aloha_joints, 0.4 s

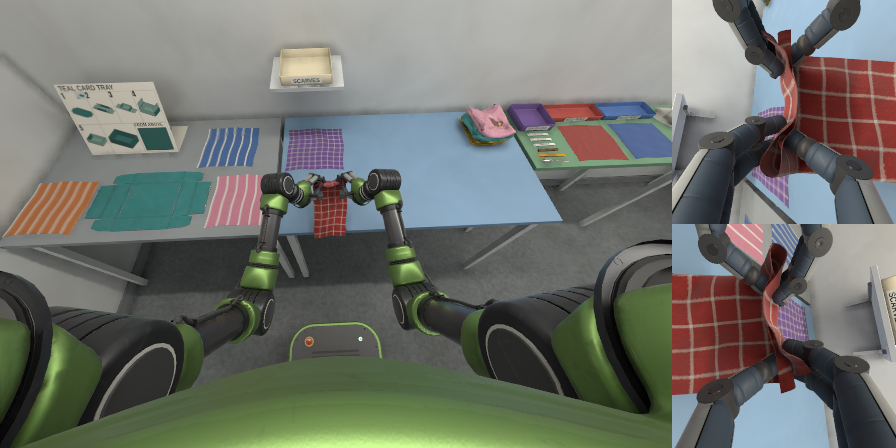R joints -8 11 96 21 -88 -13, 657 -47 932, 75 51 -43, 50 0 86, 0, tips 0 -5 144, 12 7 146, -12 8 146. L joints -9 12 94 21 -87 -13, 658 30 925, 73 -52 -43, -50 1 -86, 0, tips 0 6 143, 12 -6 145, -12 -7 145. Torso joints 646. Base. Camera 99 -3 1633, 47 -2 -88, -4 -100 0
[-0.165, 0.206, 1.636, 0.358, -1.517, -0.235, 0.00, 0.000, 0.006, 0.143, 0.012, -0.006, 0.145, -0.012, -0.007, 0.145, -0.134, 0.192, 1.674, 0.363, -1.540, -0.232, 0.00, 0.000, -0.005, 0.144, 0.012, 0.007, 0.146, -0.012, 0.008, 0.146, 0.646, 0.000, 0.000, 0.000]

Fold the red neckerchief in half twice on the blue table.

[-0.154, 0.292, 1.500, 0.367, -1.518, -0.244, 0.00, 0.000, -0.008, 0.136, 0.012, 0.005, 0.140, -0.012, 0.004, 0.140, -0.126, 0.275, 1.544, 0.370, -1.542, -0.231, 0.00, 0.000, 0.000, 0.142, 0.012, 0.002, 0.144, -0.012, 0.003, 0.144, 0.646, 0.000, 0.000, 0.000]
